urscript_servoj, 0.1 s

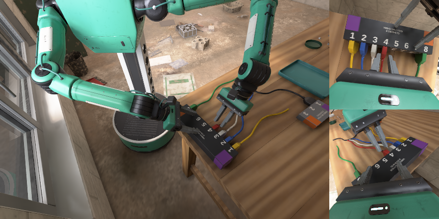R joints 76 -17 -97 63 -72 26 -34, 487 426 60, -9 86 -51, 99 11 0, 74. L joints 16 101 -38 106 120 -45 -52, 476 525 55, 33 -37 -87, -74 -67 0, 22. Torso joints 608. Camera 852 408 603, -60 -15 -78, -13 99 -9
servoj([1.3181, -0.3027, -1.6846, 1.0939, -1.2622, 0.4574, -0.5934]) # right
rq_move(83) # right
servoj([0.2814, 1.7553, -0.6619, 1.8575, 2.0864, -0.7856, -0.9099]) # left
rq_move(204) # left
set_torso([0.608])

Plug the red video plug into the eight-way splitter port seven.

servoj([1.3113, -0.3214, -1.7073, 1.0586, -1.2657, 0.4820, -0.5943]) # right
servoj([0.2665, 1.7139, -0.6426, 1.8440, 2.0407, -0.7916, -0.8841]) # left
set_torso([0.607])
